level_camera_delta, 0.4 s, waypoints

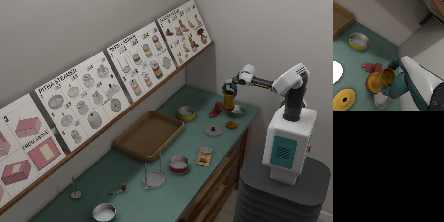R 401 1280 2043, 0 100 -1, -67 0 74, 51, tips 13 14 124, 23 81 125, 6 79 125, -10 42 56, -22 42 51. Base. Camera 1457, 0 57 82, 100 0 0

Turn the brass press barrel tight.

R499499499501589500485t506529493i499485498m500485496r500500500l500500500 B500500500
